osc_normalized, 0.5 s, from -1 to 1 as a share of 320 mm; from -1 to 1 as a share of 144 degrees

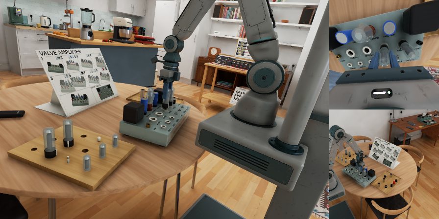R 425 66 866, 0 0 -100, 24 -97 0, 28. Base. Camera -99 772 1128, 56 -75 -35, -77 -63 13

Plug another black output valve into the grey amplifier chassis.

[0.000, 0.001, -0.037, 0.000, 0.000, 0.000, 1.00, 0.000, 0.000, 0.000]
